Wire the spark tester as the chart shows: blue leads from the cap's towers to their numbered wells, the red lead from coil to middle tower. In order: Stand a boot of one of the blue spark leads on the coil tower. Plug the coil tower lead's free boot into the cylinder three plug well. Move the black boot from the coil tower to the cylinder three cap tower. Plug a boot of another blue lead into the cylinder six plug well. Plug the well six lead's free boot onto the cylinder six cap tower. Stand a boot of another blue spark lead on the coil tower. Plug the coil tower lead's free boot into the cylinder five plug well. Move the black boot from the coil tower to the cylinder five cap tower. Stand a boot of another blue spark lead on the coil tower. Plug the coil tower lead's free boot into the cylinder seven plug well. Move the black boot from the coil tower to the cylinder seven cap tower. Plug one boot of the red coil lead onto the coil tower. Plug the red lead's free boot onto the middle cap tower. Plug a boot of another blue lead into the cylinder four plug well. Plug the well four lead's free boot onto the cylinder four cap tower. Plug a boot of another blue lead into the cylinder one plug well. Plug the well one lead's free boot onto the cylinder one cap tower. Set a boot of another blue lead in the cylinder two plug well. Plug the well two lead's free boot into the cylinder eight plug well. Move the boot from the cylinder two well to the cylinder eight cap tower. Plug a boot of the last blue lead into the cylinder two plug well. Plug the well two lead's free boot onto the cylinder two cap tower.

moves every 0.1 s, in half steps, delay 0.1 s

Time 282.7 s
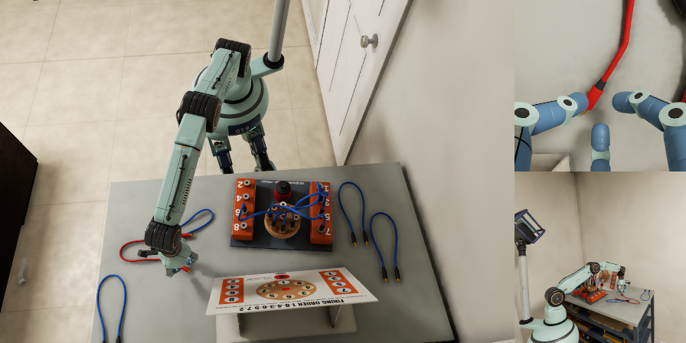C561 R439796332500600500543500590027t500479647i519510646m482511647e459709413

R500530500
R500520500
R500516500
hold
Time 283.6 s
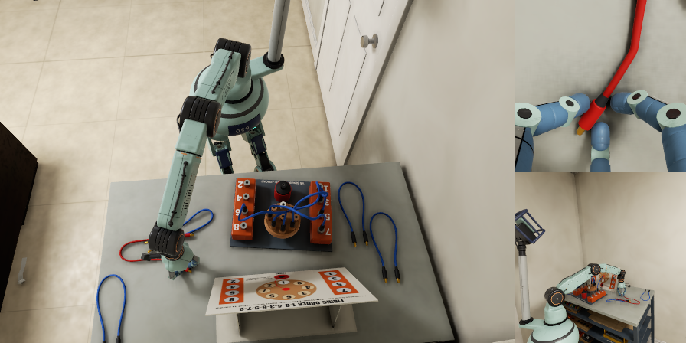C561 R439802332500600500543500590022t500481647i516509646m483510646e459713412

Rt500499500i496498500m499500500
Ri496498500m499500500
Rt500502499i499500499m502499499
Rt500517492i483490489m520489489
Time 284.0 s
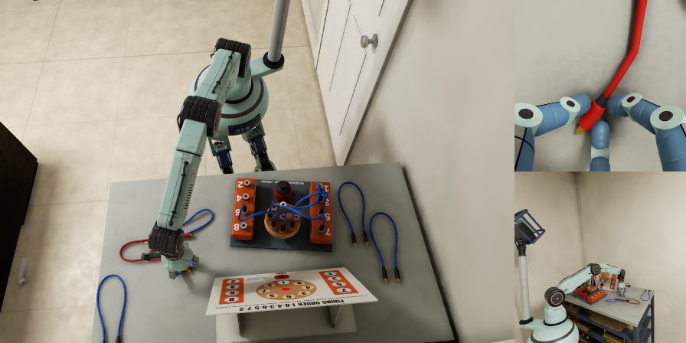C561 R439802332500600500543500590019t500481647i513507647m484509647e459713412

Rt500530482i468481472m535480472
Rt500537473i461476458m539476460
R500500502m532478464
R500488502i465477461m530478465
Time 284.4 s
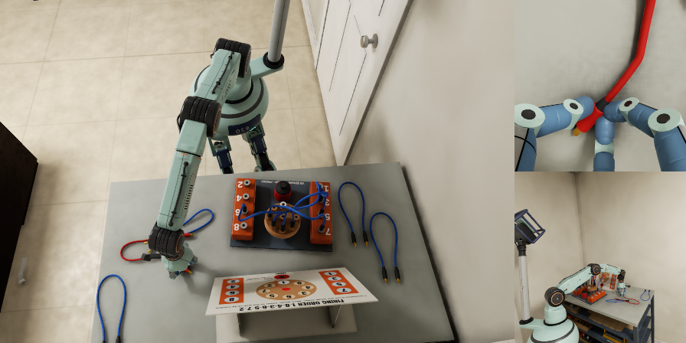C561 R439803332500600500543500590006t500485645i507507644m496507642e459713412

R500472502t500533476i467478464m529479468
R500452504498498504500t500528482i471480472m524481476
R499436506497498506500t500525485i474481477m521483480
R499418510497496508500
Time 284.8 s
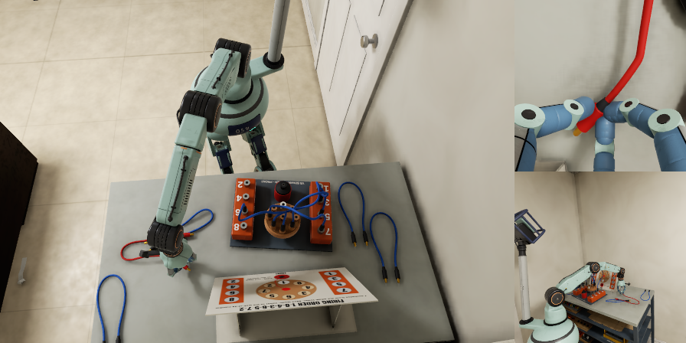C561 R439795333498600499542502591006t500485645i507508644m496507642e460709413

R499404514497494510500i474481476
R498392516495494514500
R498388518492492519500
R500384520489488525500
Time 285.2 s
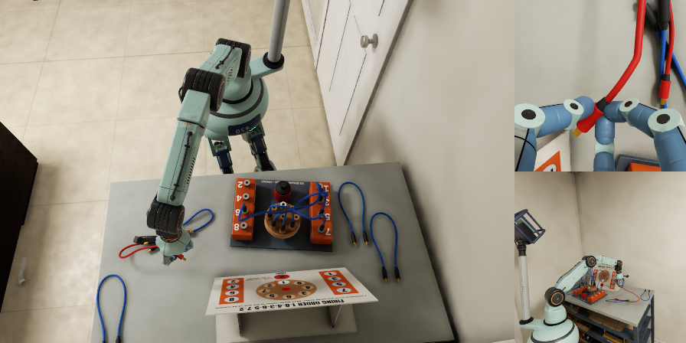C561 R438774336490599495538509592007t500485645i507508644m496507642e463694420

R500384522489486529500t500529481i470479471m525481475
R500382524489486531500t500532477i467478465m528479469
R498382524489486533500t500535474i465476460m531477465
R500382524490486535500
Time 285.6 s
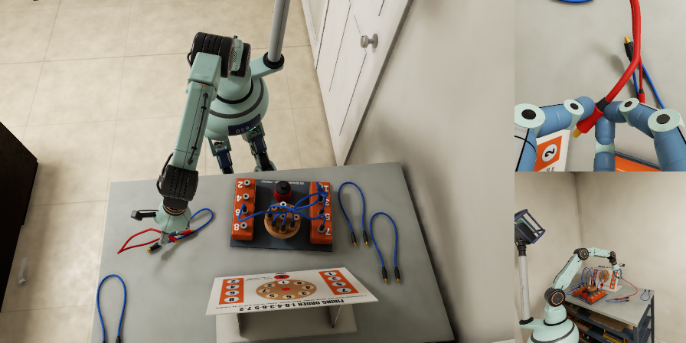C561 R437748341470594484524524594006t500486645i507508644m496507642e470676433

R500382524490486535500
R500390522493486533500
R498398520495488532500
R498418516495492526500
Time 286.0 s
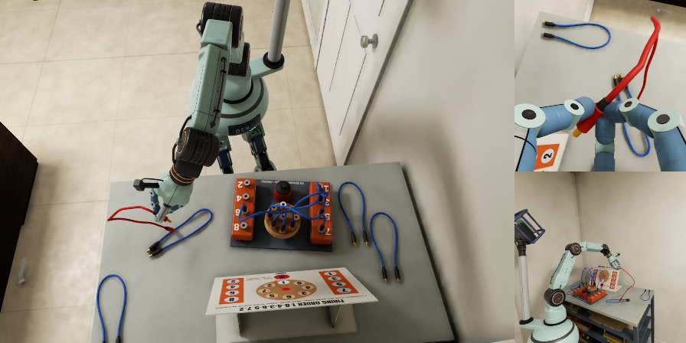C561 R436722345449582473506535593006t500486645i507508644m496507642e476664447

R499438512496494520500
R499466506499496512500
R500490502
hold
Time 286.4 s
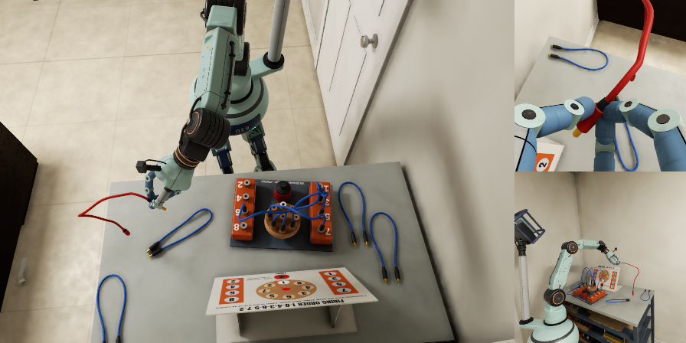C561 R436711348441574469498537593006t500486645i507508644m496507642e479661453

hold
hold
hold
hold
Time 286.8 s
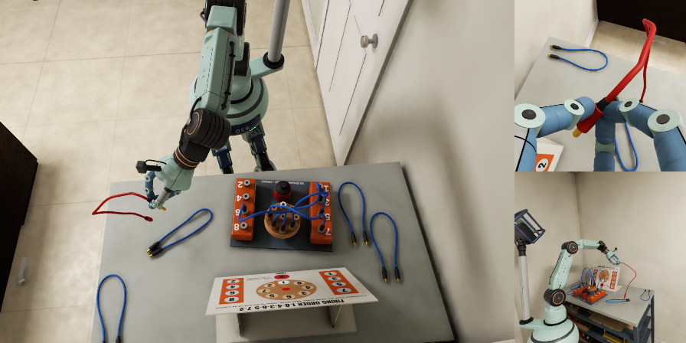C561 R436711348441575469498537593006t500486645i507508644m496507642e479661453

hold
hold
hold
hold
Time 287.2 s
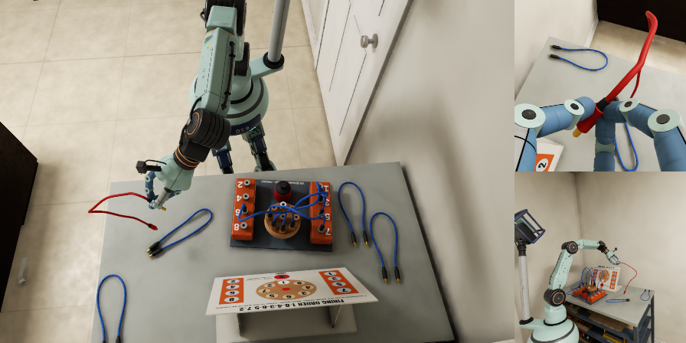C561 R436711348441575469498537593006t500486645i507508644m496507642e479661453

hold
hold
hold
hold
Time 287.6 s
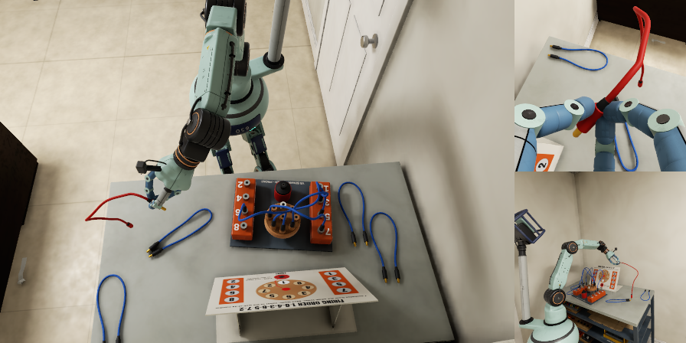C561 R436711348441575469498537593006t500486645i507508644m496507642e479661453

hold
hold
hold
hold
